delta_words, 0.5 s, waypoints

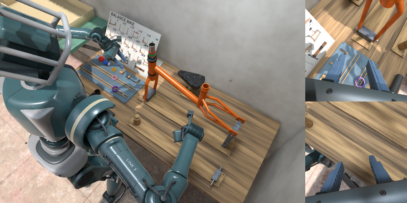R 140 907 436, -5 93 36, 99 0 14, 54. L -167 891 891, 56 82 -15, -26 0 -96, 45. Base. Camera 1106, 0 82 57, 100 0 0

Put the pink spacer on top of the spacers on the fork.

R down 1 L left 79 down 157 away 61 cw 2 B500500500
